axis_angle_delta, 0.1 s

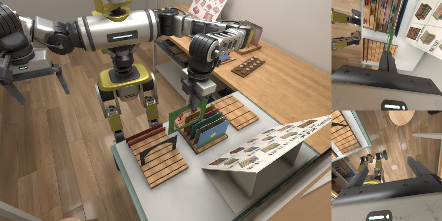R 298 -286 340, 0 0 -100, 0 -100 0, 110. L 443 146 270, 1 0 -100, 99 13 1, 1. Base. Camera 795 -110 700, -62 27 -73, 38 92 2

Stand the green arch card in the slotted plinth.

right position: 0.0 0.0 0.0; rotation: -0.92 -0.38 -0.05 0.1
left position: -4.8 2.7 0.0; rotation: 0.08 1.00 0.03 0.5; gripper: 0.0
base: 0.0 0.0 0.0
